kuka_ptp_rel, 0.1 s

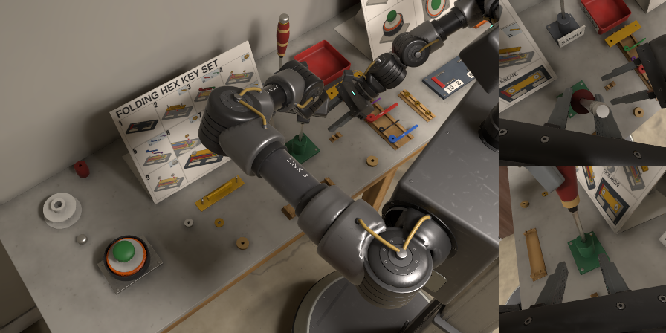R joints 55 59 -101 114 -9 -10 -124, 442 -204 119, 35 66 -66, 88 -47 0, 46. L joints 91 -5 -114 95 -42 -20 -55, 484 -135 205, 25 -43 -87, -87 -50 0, 31. Torso joints 853. Camera 56 629 1359, 32 -40 -86, -78 -63 0

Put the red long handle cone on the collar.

L: GRIP(0.0)
